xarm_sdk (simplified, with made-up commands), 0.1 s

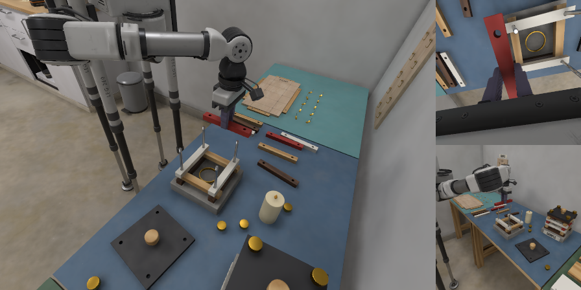R 627 33 216, 0 0 -100, 31 -95 0, 21. Base. Camera 985 -347 613, -52 51 -69, 66 75 6
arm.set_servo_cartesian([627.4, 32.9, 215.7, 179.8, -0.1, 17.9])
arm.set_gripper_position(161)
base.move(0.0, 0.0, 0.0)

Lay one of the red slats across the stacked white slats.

arm.set_servo_cartesian([628.5, 26.0, 215.7, 179.9, -0.1, 17.9])
arm.set_gripper_position(99)
base.move(-0.2, 0.0, 0.0)
